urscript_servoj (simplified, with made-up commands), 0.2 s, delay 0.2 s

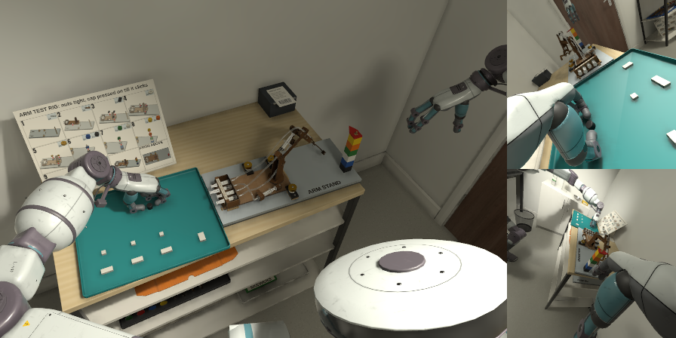R joints -22 127 52 65 149 -82 -83, 805 -449 222, 0 1 -100, 9 100 1, 119, tips 21 -14 152, 30 130 154, 6 130 155. L joints 122 74 -95 88 126 -63 -69, 719 464 5, 2 -5 -100, -33 94 -5, 15, tips 24 -33 133, 26 -83 135, 8 -54 92. Torso joints 291. Base. Camera -36 240 1015, 66 -9 -75, -10 -99 4
right: servoj([-0.3914, 2.2178, 0.9149, 1.1323, 2.5928, -1.4353, -1.4440])
right: rq_move(0)
right: set_thumb([0.021, -0.014, 0.152])
right: set_index([0.030, 0.130, 0.154])
right: set_middle([0.006, 0.130, 0.155])
left: servoj([2.1289, 1.2887, -1.6511, 1.5298, 2.2068, -1.0935, -1.2016])
left: rq_move(223)
left: set_thumb([0.024, -0.033, 0.133])
left: set_index([0.026, -0.083, 0.135])
left: set_middle([0.008, -0.054, 0.092])
set_torso([0.291])
set_base([0.000, 0.000, 0.0000])

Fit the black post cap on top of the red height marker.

left: rq_move(241)
left: set_thumb([0.024, -0.038, 0.133])
left: set_index([0.027, -0.075, 0.135])
left: set_middle([0.008, -0.054, 0.093])
